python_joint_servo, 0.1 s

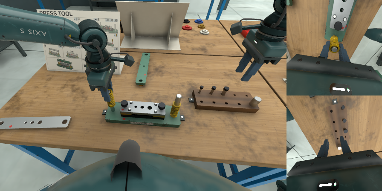R joints 92 70 -79 102 -86 103 -46, 431 -369 1042, 0 0 -100, 98 -18 0, 36. L joints 113 25 -118 102 -72 70 -32, 442 88 969, 0 0 -100, -98 17 0, 29. Torso joints 396. Base. Head -5 48. Camera 108 -7 1322, 67 -6 -74, -9 -100 0
right.servo_j([1.613, 1.216, -1.373, 1.789, -1.501, 1.798, -0.809])
right.gripper.move(0.036)
left.servo_j([1.972, 0.440, -2.052, 1.777, -1.259, 1.219, -0.552])
left.gripper.move(0.029)
torso.move(0.396)
base.move(0.000, 0.000, 0.000)
head.move(-0.087, 0.837)

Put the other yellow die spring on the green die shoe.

left.servo_j([1.918, 0.429, -2.079, 1.775, -1.314, 1.169, -0.532])
left.gripper.move(0.000)
